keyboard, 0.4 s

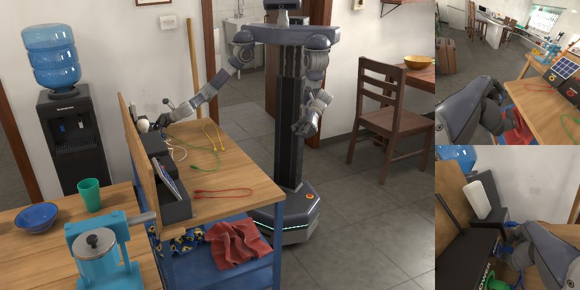R -383 756 1678, -71 67 -21, -28 0 96, 1, tips 11 37 123, 16 61 126, 7 45 63, -10 43 56, -22 42 51. L 297 664 1343, -81 57 -13, -16 0 99, 12, tips 17 -28 107, 18 -67 107, 6 -43 74, -10 -40 66, -22 -40 59. Base. Camera 815, -3 46 89, 100 6 0

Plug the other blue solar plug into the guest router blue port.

R> a5 r1 s2 x1 L> d1
